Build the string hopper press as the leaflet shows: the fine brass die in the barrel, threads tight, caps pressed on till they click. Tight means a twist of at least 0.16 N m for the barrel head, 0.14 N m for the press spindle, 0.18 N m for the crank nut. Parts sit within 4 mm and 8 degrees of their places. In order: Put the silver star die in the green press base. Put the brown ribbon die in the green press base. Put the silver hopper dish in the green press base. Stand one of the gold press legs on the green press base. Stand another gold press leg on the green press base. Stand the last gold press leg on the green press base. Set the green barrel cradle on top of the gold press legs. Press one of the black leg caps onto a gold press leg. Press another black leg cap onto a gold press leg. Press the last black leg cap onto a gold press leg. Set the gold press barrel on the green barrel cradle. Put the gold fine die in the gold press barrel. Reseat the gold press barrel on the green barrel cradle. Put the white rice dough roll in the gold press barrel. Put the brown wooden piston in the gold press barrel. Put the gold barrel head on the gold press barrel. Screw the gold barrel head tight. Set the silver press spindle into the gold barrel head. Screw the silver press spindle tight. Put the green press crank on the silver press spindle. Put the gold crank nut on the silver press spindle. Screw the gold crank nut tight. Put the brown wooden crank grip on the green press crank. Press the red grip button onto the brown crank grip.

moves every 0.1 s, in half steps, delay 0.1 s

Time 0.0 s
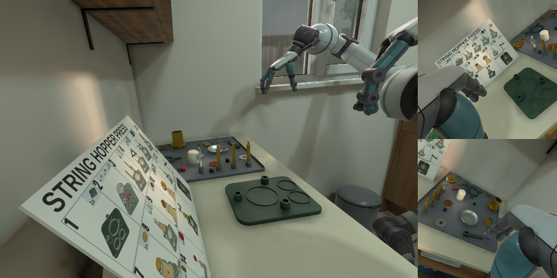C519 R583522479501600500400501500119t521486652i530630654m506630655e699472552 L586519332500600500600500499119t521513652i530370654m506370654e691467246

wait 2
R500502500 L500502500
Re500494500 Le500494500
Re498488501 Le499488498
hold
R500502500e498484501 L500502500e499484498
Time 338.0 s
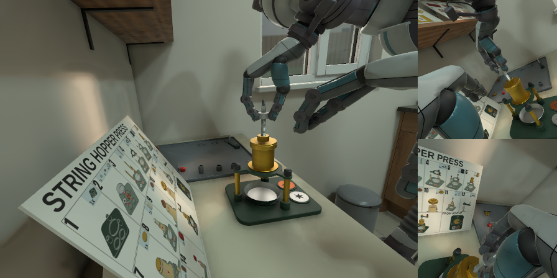C519 R533527364500600499423500564018t521538653i534576654m508577654e561431451 L549531311473590535554544428119t521514652i530370654m506370654e644442197

R499500498504576499500e485480422
R499500498503560500500e494474439
R500498500503540500500
hold
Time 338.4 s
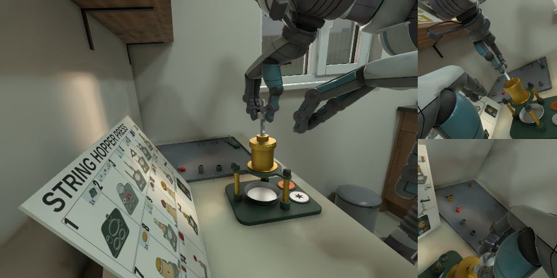C519 R532527364499600500463500593018t521538653i534576654m508577654e559428440 L549531311473590535554544428119t521514652i530370654m506370654e644442197

hold
R500498500500500500500
hold
Rt502508498i499495499m500496499
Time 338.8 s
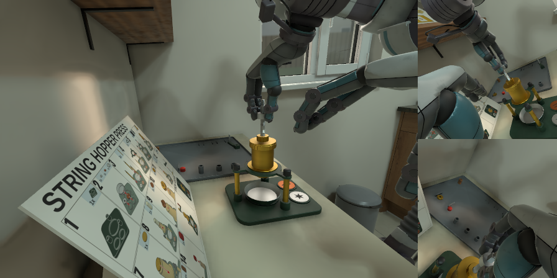C519 R532527364500600501467499594018t521538653i534576654m508577654e558429440 L549531311473590535554544428119t521514652i530370654m506370654e644442197

R502498499500496500500t500501500i500499500m500499500
R502500499500486500500t500499500i500501500m500501500
R502500499500468500500e508488512
R502500499500450500500t500499500i500501500m500501500
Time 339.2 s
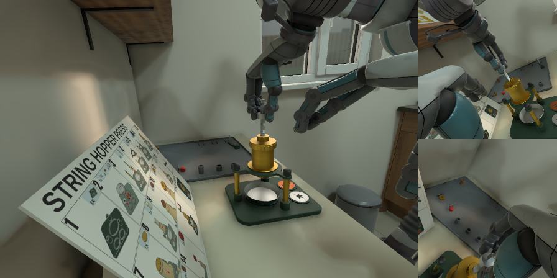C519 R533527364500600501461499592021t521537653i535578655m508578655e559427441 L549531311473590535554544428119t521514652i530370654m506370654e644442197

R503500500502430499500t500499500m500501500
R503498500500418500500t500496500i500503500m500504500e524486564
R503498500500414500500t500497500i500503499m500504499
R501498502497414500500m500503499e534498587
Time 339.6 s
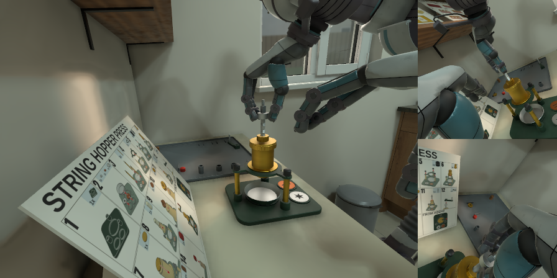C519 R533527364500600502420499560026t521534653i535580655m508581655e563425452 L549531311473590535554544429119t521514652i530370654m506370654e644442197

R501500504497414500500
R501498504497414500500m500499500e543510601
R501502504499414498500i499501501m500499501
R500498503497414500500m501500501e548516594
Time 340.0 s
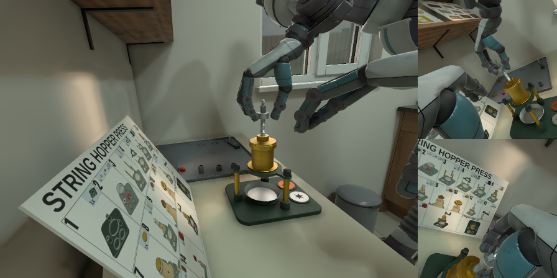C519 R533527364500600502400500502028t521533653i535582654m508583654e571427471 L549531311473590535554544429119t521514652i530370654m506370654e644442197

R500502503497414500500
R498498504497416500500e544512571
R498502504497422497500
R496498501497430497500
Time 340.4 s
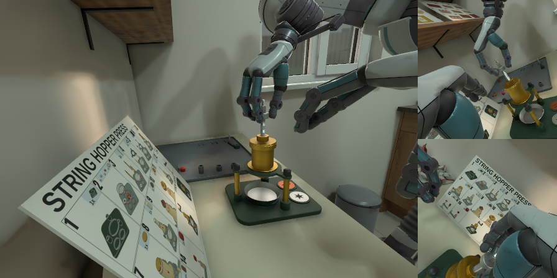C519 R533527365499600503417501444029t521533653i534583655m509583655e579428484 L549531311473590535554544429119t521514652i530370654m506370654e644442197

R497500500497440497500e513510524
R497498500496448498500e507528523
R497500500497452497500
R496500501499452498500
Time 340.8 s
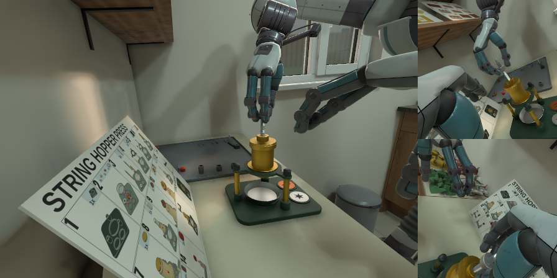C519 R533527364499600502448501415029t521533653i534583655m509583655e581432488 L549531310473590535554544429119t521514652i530370654m506370654e644442197

R498500501499452498500
R498502501500450497500
R497500503500444497500
R497502503500436497500
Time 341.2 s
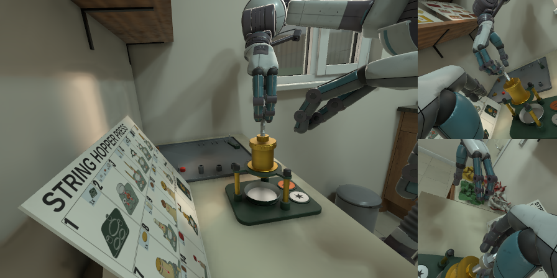C519 R533527365499600502482502402029t521533653i534583655m509583655e578443490 L549531311473590535554544428119t521514652i530370654m506370654e644442197

R497502503500426497500e466568479
R497502500502420496500
R497500497502418496500e453542446
R500502494502422496500
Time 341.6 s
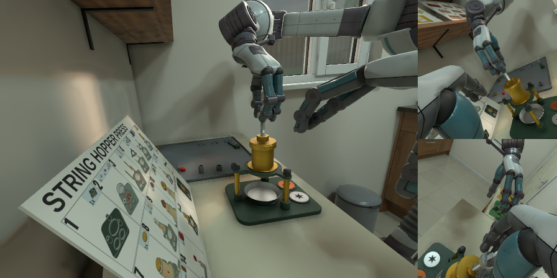C519 R532527365499600501535501406029t521533653i534583655m509583655e571455484 L549531311473590535554544428119t521514652i530370654m506370654e644442197

R502500496502436496500
R502502499503456497500e473510460
R500500500502480499500
R500498500502494499500
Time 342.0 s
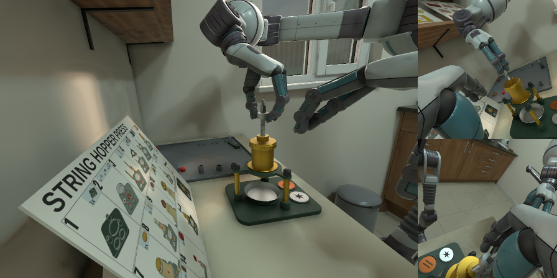C519 R532527364499600500569501428029t521533653i534583655m509583655e565458476 L549531310473590535554544428119t521514652i530370654m506370654e644442197

R501498502
hold
hold
Rt500501500i500498500m500499500
R500500500500502500500t500504500i500494500m500495500
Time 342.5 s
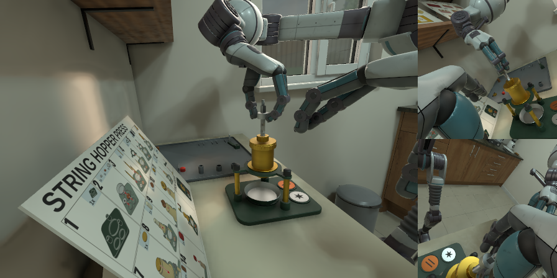C519 R533527365500600501570501428029t521533653i534582655m509583655e565458476 L549531311473590535554544428119t521514652i530370654m506370654e644442197

R500500500500504500500t500505500i500493500m500494500
R500500500500504500500t500505500i500493500m500494500
R500500500500504500500t500499500m500494500
R500500500500506500500t501505499i499496499m500497499
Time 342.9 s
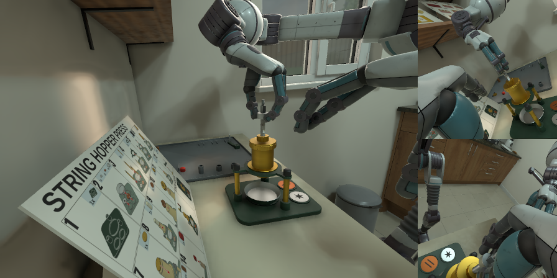C519 R533527364500600501568501427021t521536654i534576656m509577655e565458476 L549531311473590535554544428119t521514652i530370654m506370654e644442197

R498502501500520500500t501511497i499495498m499496497
R500502503500538500500t502517495i499494497m499495496e521488530
R500500503500560500500
R500500503498576501500i499492498m500493498e544468557
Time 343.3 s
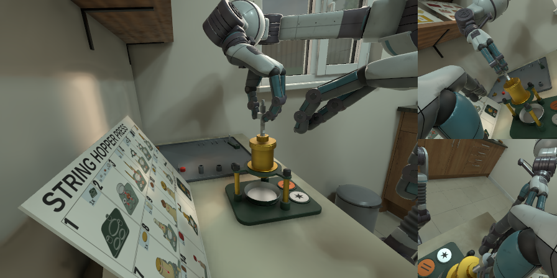C519 R533527365500600502547502412018t521538653i534576655m509577654e569455482 L549531311473590535554544429119t521514652i530370654m506370654e644442197

R501498502498582501500t502514497
R503498500497580503500i498491498e544442541
R502500499497574503500
R502500499498566501500e529422506
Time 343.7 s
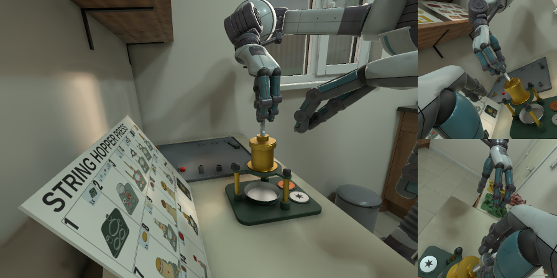C519 R533527365500600502492502400018t521538653i534576655m509577655e577444490 L549531311473590535554544429119t521514652i530370654m506370654e644442197

R502500499498558501500
R502500499498554501500
R503500500498550501500e510470496
R503500500500548503500e504496502
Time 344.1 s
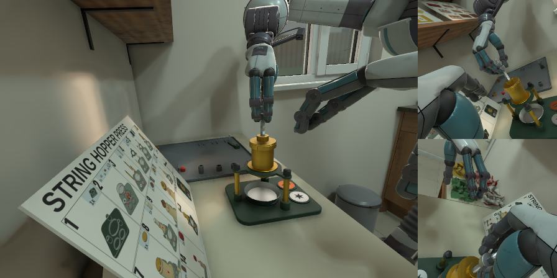C519 R533527365501600501454501411018t521538653i534576655m509577655e581432488 L549531310473590535554544429119t521514652i530370654m506370654e644442197

R500500500500552503500
R502500499501558502500
R503500497501566502500e479532492
R503500497501574502500
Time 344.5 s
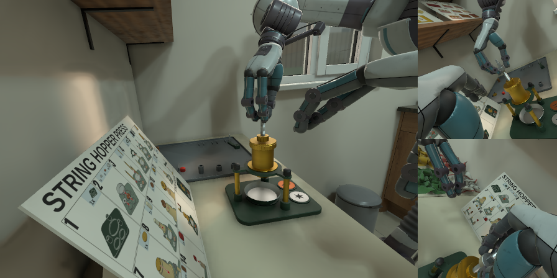C519 R533527364501600501422501437018t521538653i534576655m509577655e579435487 L549531311473590535554544428119t521514652i530370654m506370654e644442197

R502502499500582503500
R502500499500586503500e456492435
R502500496501586502500
R502502496503586500500e450482406
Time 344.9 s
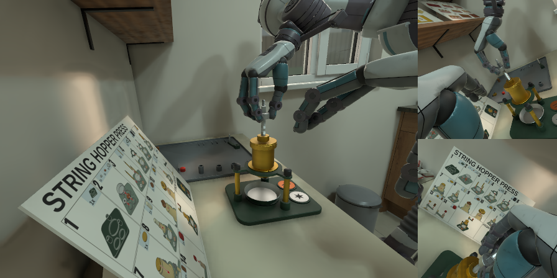C519 R533527364501600500400501493018t521538653i534576655m509577655e571436477 L549531311473590535554544428119t521514652i530370654m506370654e644442197

R502502496503588500500
R500502497503588500500e456482395
R500502497503588500500e462480395
R500502497504588502500
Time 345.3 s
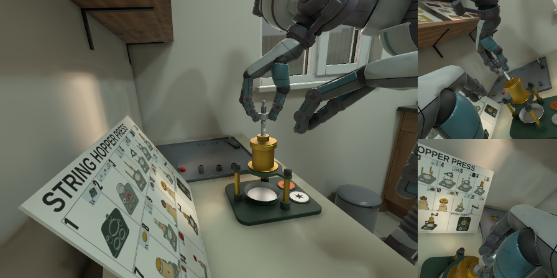C519 R533527364500600499415501553018t521538653i534576655m509577655e562433458 L549531311473590535554544428119t521514652i530370654m506370654e644442197

R500502497504586499500e470500414
R500502497504582499500e481480415
R499502498503566500500e494464426
R500500497503548500500e498470446
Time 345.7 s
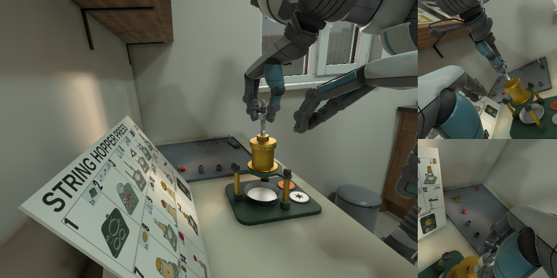C519 R533528364499600500456500590018t521538653i534576655m509577655e559429442 L549531311473590535554544428119t521514652i530370654m506370654e644442197

R500500500502526499500
hold
hold
hold
